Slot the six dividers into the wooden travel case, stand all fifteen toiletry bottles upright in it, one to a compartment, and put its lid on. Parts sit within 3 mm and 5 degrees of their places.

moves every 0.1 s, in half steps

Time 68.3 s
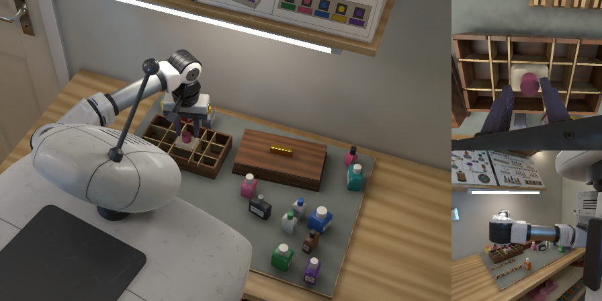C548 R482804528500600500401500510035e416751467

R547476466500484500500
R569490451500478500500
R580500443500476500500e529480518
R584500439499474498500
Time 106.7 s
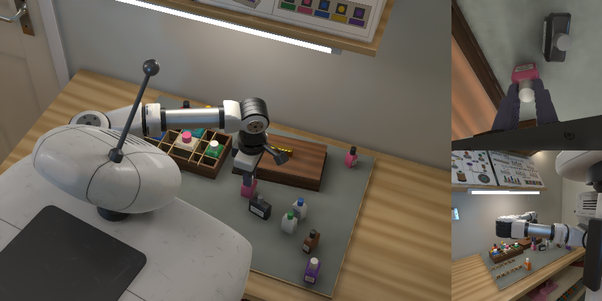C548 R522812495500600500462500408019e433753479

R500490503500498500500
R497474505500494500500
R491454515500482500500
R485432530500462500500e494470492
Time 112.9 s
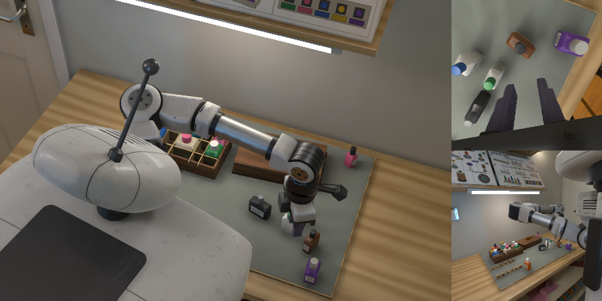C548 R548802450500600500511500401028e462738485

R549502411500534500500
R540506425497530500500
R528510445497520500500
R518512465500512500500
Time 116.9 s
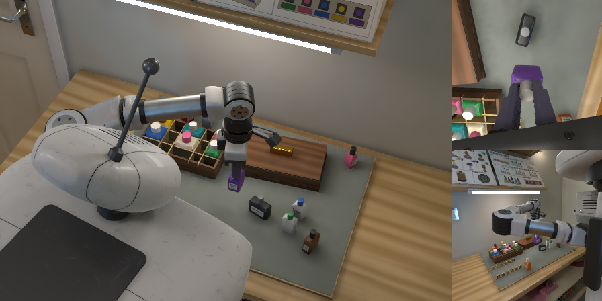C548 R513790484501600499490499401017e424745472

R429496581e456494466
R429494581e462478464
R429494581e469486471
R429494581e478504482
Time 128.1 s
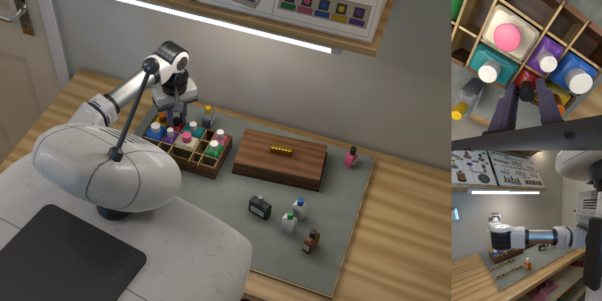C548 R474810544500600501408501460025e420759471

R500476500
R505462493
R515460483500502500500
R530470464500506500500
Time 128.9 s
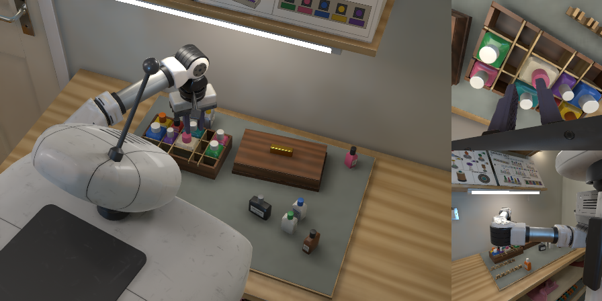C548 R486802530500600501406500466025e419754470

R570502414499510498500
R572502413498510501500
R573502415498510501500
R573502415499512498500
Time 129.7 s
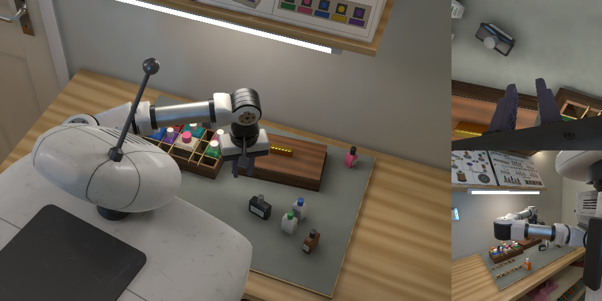C548 R519802491500600501402500482025e430753477

R553508435497508500500e546498523
R539510452499506498500e532500515
R523512471
R513510487
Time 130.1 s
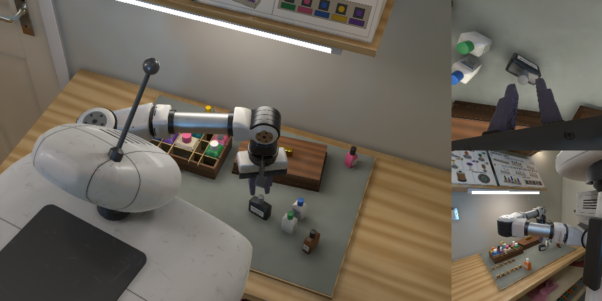C548 R527804481500600500401500486025e437752481

hold
hold
hold
R500510500498500501500
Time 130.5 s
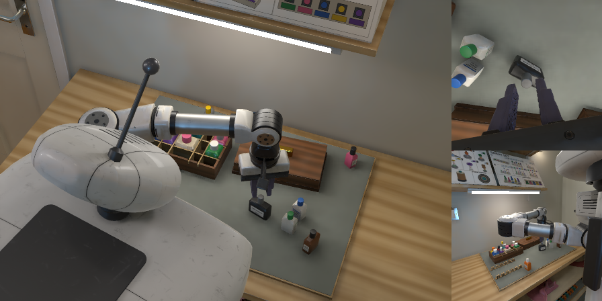C548 R528805480500600500401500486025e438753481

R500520500498498501500
R500528500
R500528500
R500522500
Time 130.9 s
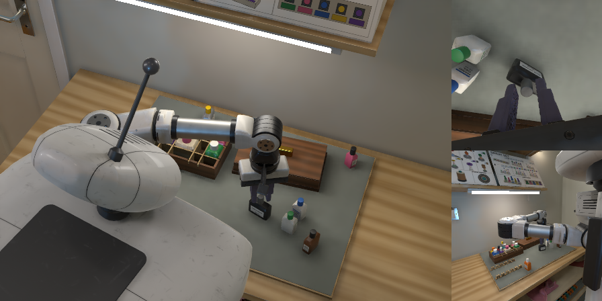C548 R528811479500600499401500485025e438755482

R500514500
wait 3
R500500500500500500475
hold
hold
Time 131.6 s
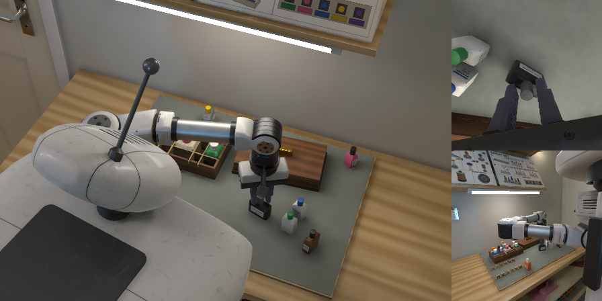C548 R528812480500600499401500485024e438756482

hold
hold
hold
R497492502
R491478507500498500500
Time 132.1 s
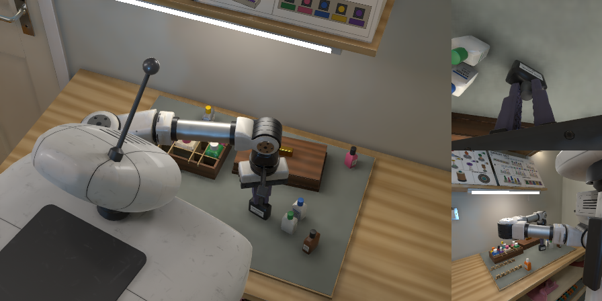C548 R528812479500600499401500485014e438756481

R473464521500496500500
R448458541500492500500
R429456556500490500500
R420456563500488500500
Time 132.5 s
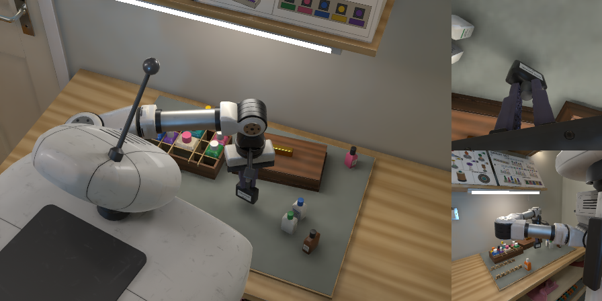C548 R518803488500600499402500480014e429753476

R419456566500488500500
R418460567500488500500
R415464567501488502500e458474462
R415466567501488502500e461462460
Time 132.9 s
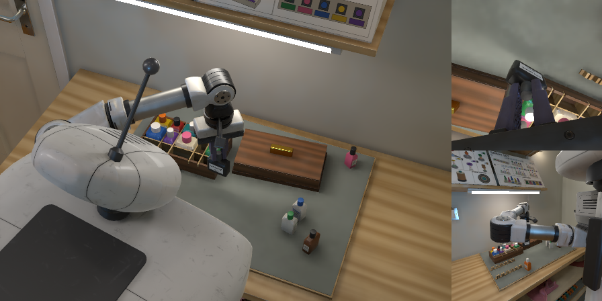C548 R500794502500600499404500471014e417749468

R418468567500488500500e471468467
R419472566500488500500
R429482558501490502500
R442496546501492502500
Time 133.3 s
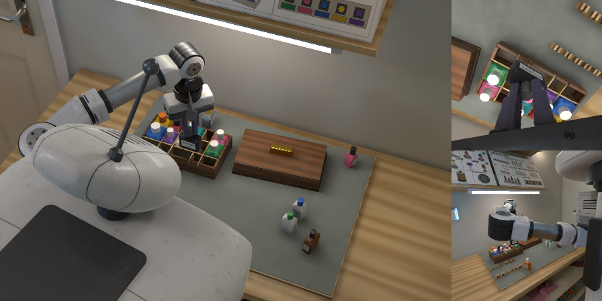C548 R483788516501600499407500463014e412745462

R461508531501494502500
R481518515
R495520507
R498516501500500500500
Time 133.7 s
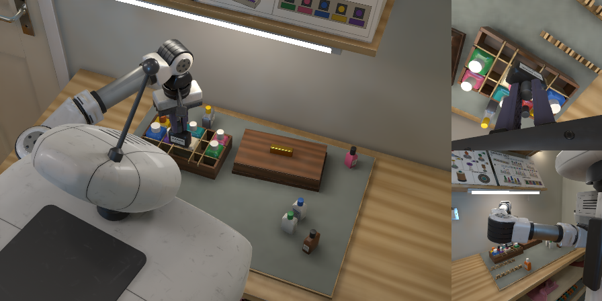C548 R477791520500600500408500461014e410747461

R500508500
hold
hold
R502514499500498500500
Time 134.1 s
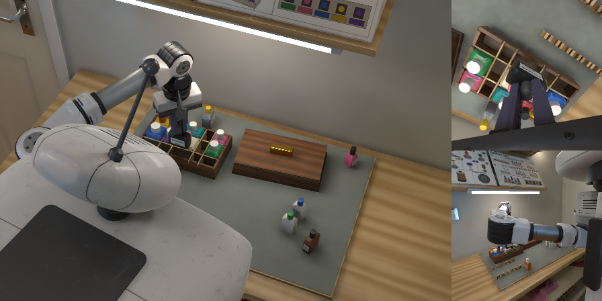C548 R477792520500600500408500461014e410747461

R502528499
R503536500
R501536502
R500538500
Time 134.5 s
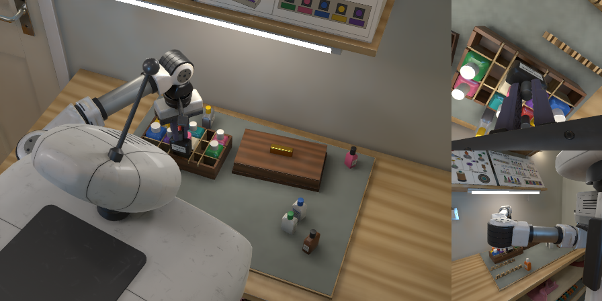C548 R478799520500600500408500460014e410751461

R499540498
R500540500
R500538500
R500528500
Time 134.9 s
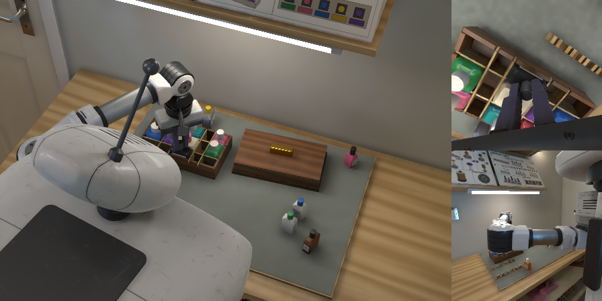C548 R478808520500600500408500460014e409755461

R500518500
R500508500
R500502500
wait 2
R500500500500500500515
R500500500500500500511
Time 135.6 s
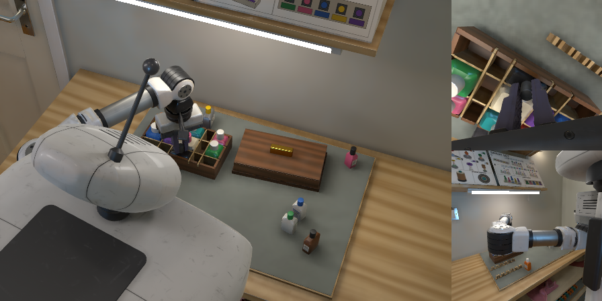C548 R477810520500600500408500460014e409756461

hold
hold
hold
hold
R500492500
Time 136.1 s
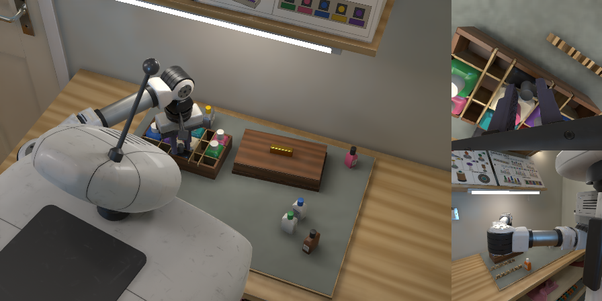C548 R477810520500600500408500460025e409756461

R500480500
R501468504500496500500
R506460511500492500500
R515466529500478500500
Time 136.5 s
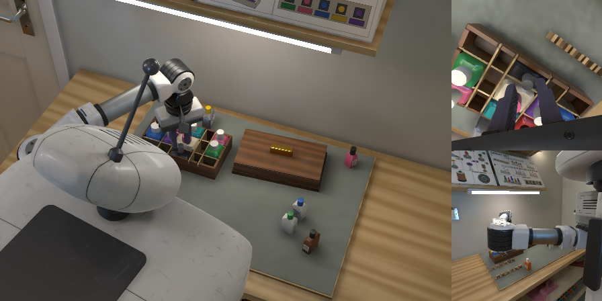C548 R478805521500600500409500458025e410753462

R528482555500460500500
R536496576500448500500
R541500588500440500500
R542500589500436500500
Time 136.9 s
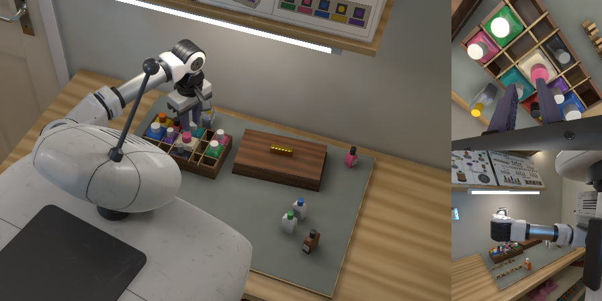C548 R485802536500600499431499428025e422751472

R541502588503436500500
R537504580503444500500
R531508565502454499500
R523512546502466499500
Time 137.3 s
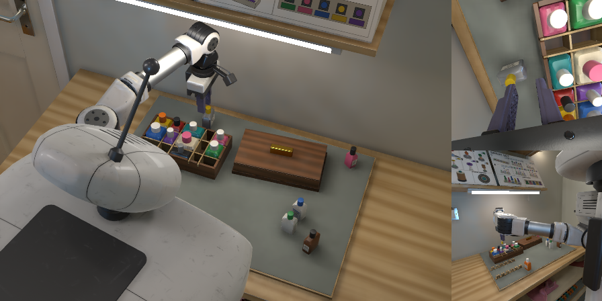C548 R493803553501600499466499406025e438751481

R512514529501480502500
R505512513501490502500
hold
hold
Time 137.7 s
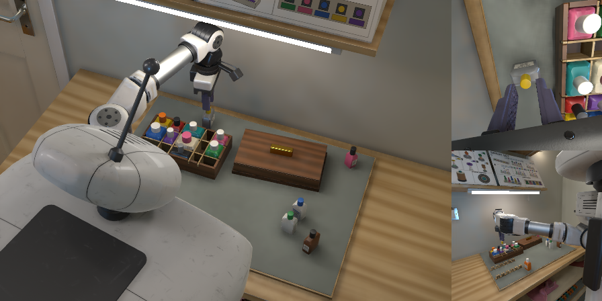C548 R494805557500600499476499403025e443752483

hold
R500508503502502499500
R501518504502504499500
R500526503
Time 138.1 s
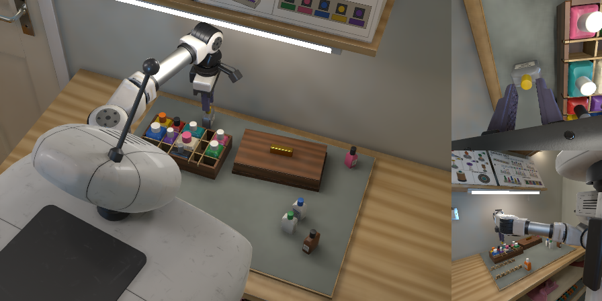C548 R494807557501600500475500403025e442753483

R501528502
R500524500
R502514499
R500506500
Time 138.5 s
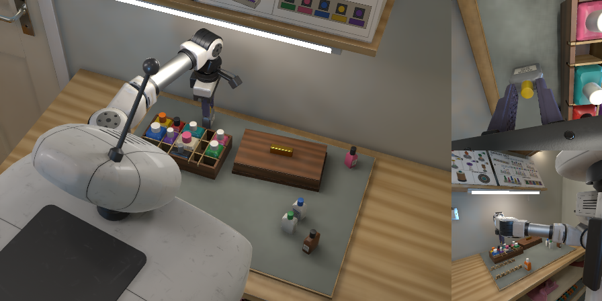C548 R494811557501600500474500403025e442755483

hold
R500500500
hold
R500500500500500500475
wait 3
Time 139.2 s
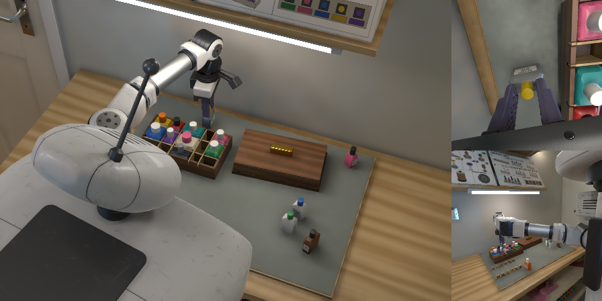C548 R494812557501600500474500403021e442755483

hold
hold
R500496500
R499482498500498500500
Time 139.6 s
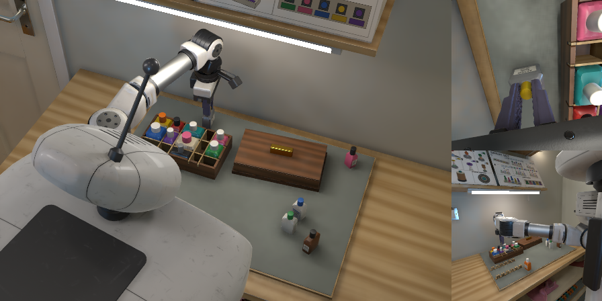C548 R494811557501600500474500403014e442755483

R493462495500494500500
R480436485500480500500
R467418475500466500500
R455416469500454500500
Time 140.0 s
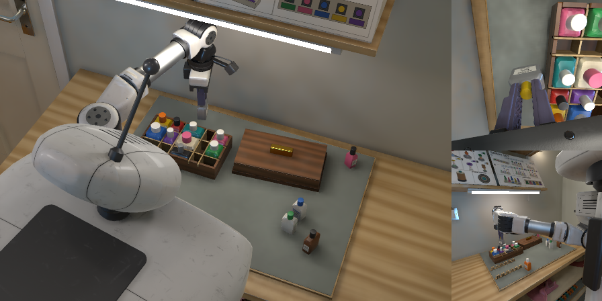C548 R489797553501600501493501400014e438748480

R448430462498444501500
R439456454498434501500
R431478450500426500500
R424490445499420498500
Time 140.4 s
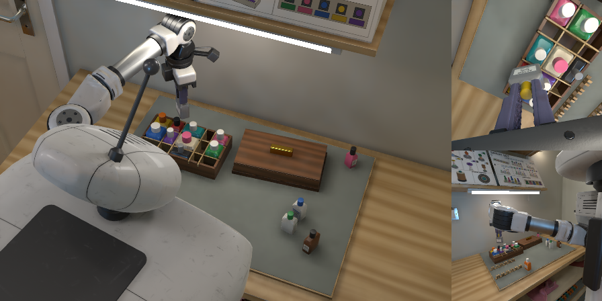C548 R476788543500600501543501410014e425741471

R422494442499416498500
R424494445499418498500
R431496450497424500500
R445504459497440500500
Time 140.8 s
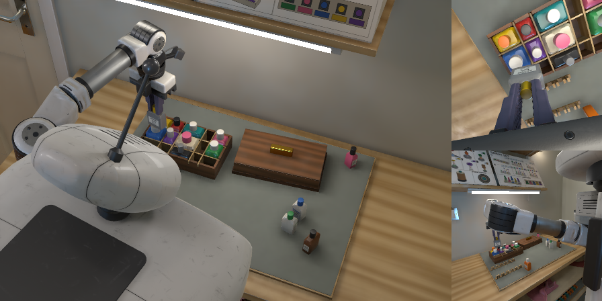C548 R460787531501600500586500449014e411737458

R459512471498456501500
R478518484500476500500
R491520495500490500500
R499516498
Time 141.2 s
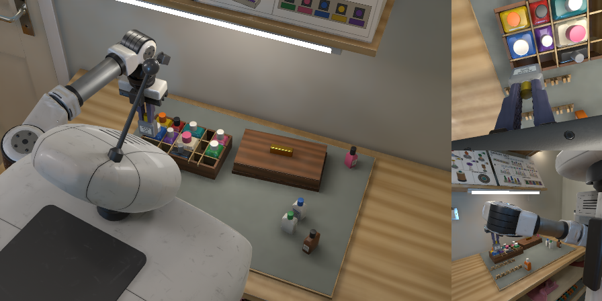C548 R456791528500600500593500463014e406737453

R500510500
R500506500
hold
hold
hold
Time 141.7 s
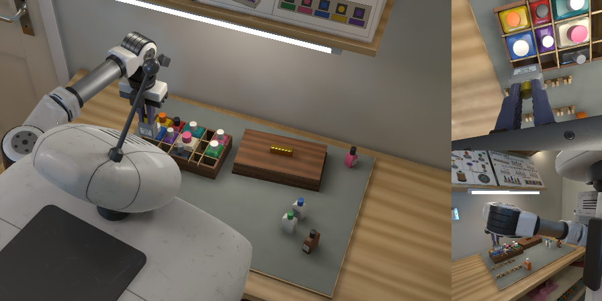C548 R456792528500600500593500463014e406738453

R500514500
R500528503e495520504
R500536503500498500500
R500536500
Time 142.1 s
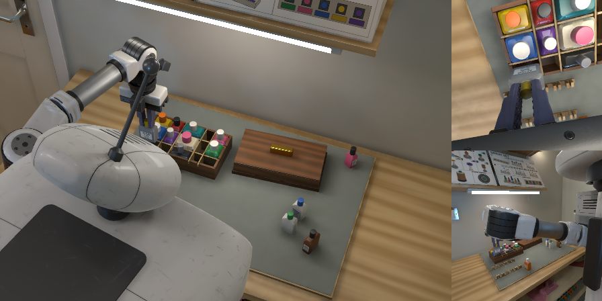C548 R456797529500600500593499464014e406741453

R502538499
R500540500
R500540500
R500538500
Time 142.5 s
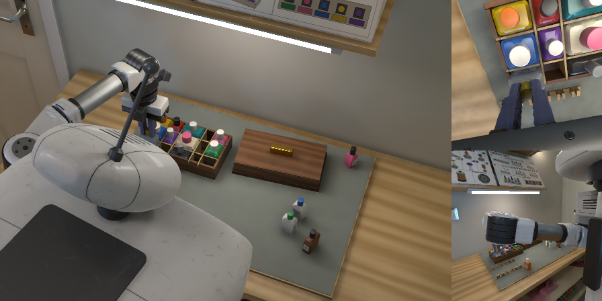C548 R456806528500600500593499464014e405745454

R500530500
R500518500
hold
R500502500
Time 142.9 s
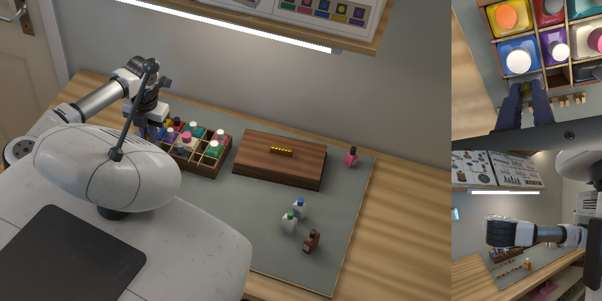C548 R456810528500600500593500464014e404747454

hold
hold
R500500500500500500515
R500500500500500500512
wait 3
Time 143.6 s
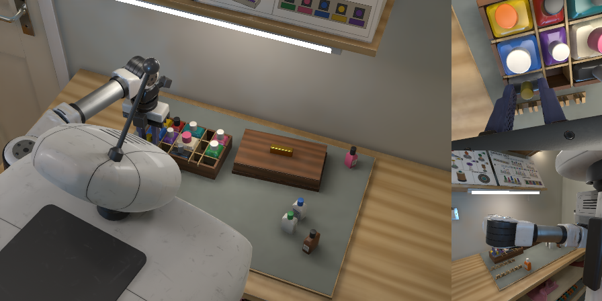C548 R456810528500600500593500464026e404747454

hold
R500492500
R500476500
R499466493500506500500
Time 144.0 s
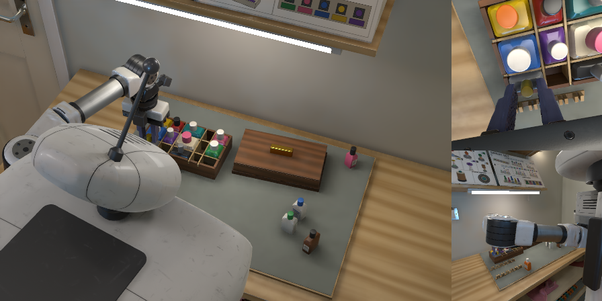C548 R456808528500600500593500464026e405746454

R501462482500514500500
R505470458500532500500
R509486430500554500500
R511498410500570500500
